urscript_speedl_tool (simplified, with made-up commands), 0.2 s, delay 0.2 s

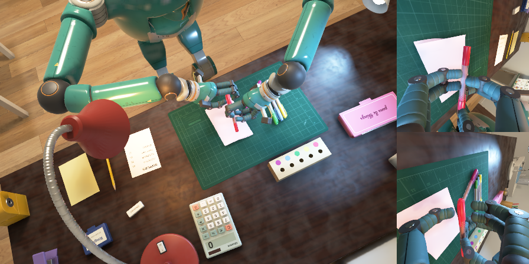R 14 811 419, 73 67 14, 65 -75 14, 26, tips 0 -22 129, 12 21 130, -12 21 130. L 16 814 355, -65 74 -14, -73 -67 -16, 4, tips 0 12 128, 12 -8 130, -12 -9 130. Base. Camera 1619, -11 93 35, 99 11 0

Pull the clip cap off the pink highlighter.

right: speedl(in_tool([0.000, 0.000, 0.000, 0.00, 0.00, 0.00]), a=5)
right: rq_move(216)
right: set_thumb([0.000, 0.024, -0.001])
right: set_index([0.000, -0.026, 0.000])
right: set_middle([0.000, -0.026, 0.000])
left: speedl(in_tool([0.000, 0.000, 0.000, 0.00, 0.00, 0.00]), a=5)
left: rq_move(255)
left: set_thumb([0.000, 0.000, 0.000])
left: set_index([0.000, 0.000, 0.000])
left: set_middle([0.000, 0.000, 0.000])
set_base([0.000, 0.000, 0.00])
